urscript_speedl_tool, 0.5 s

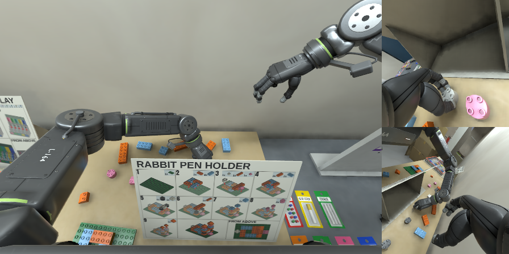R 219 281 321, -1 100 0, -100 -1 7, 51, tips 13 7 105, 20 71 105, 6 71 105, -8 34 56, -18 33 50. L 38 590 263, 0 100 0, -71 0 70, 25, tips 13 -20 104, 21 -57 105, 5 -57 105, -8 -34 50, -17 -33 45. Base. Head 0 52. Camera 611, 0 79 62, 100 0 0

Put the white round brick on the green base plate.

speedl(in_tool([0.000, 0.000, 0.000, 0.00, 0.00, 0.00]), a=5) # right
rq_move(93) # right
set_thumb([0.000, 0.000, 0.000]) # right
set_index([0.000, 0.000, 0.000]) # right
set_middle([0.000, 0.000, 0.000]) # right
set_ring([0.000, 0.000, 0.000]) # right
set_little([0.000, 0.000, 0.000]) # right
speedl(in_tool([0.000, 0.000, -0.069, 0.00, 0.00, 0.00]), a=5) # left
rq_move(221) # left
set_thumb([-0.001, -0.005, -0.004]) # left
set_index([0.000, 0.000, -0.002]) # left
set_middle([0.002, 0.000, -0.001]) # left
set_ring([-0.001, -0.004, -0.003]) # left
set_little([0.000, -0.002, -0.004]) # left
set_base([0.000, 0.000, 0.000])
set_head([0.00, 0.00])
